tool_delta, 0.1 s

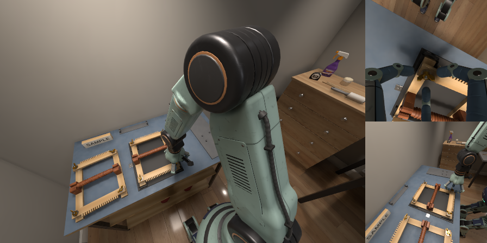R -35 655 295, 0 100 0, -93 0 -37, 46, tips 0 -33 134, 26 15 133, -26 15 133. Base. Camera 710, 0 74 67, 100 0 0

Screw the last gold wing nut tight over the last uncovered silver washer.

R500500505500500496492t500504498i496498500m505497500 B500500500
